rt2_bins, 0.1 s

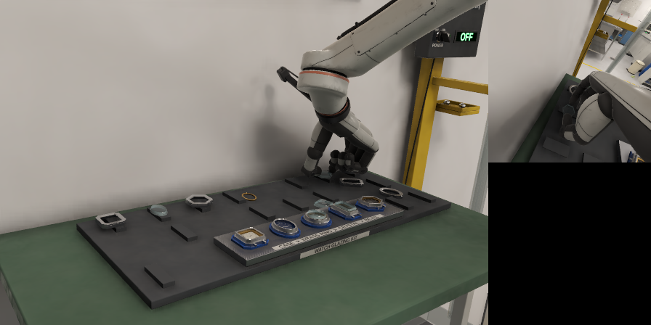R 716 285 21, 29 11 -95, 35 -94 0, 15, tips 24 41 155, 25 93 157, 9 62 105, -14 57 93, -31 55 85. Base. Camera -233 758 370, 91 -28 -30, -28 -96 5

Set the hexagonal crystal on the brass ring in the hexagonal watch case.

0 128 128 128 128 128 128 241 128 128 128 128 128 128 128 128 128 128 128 128 128 128 128 128 128 128
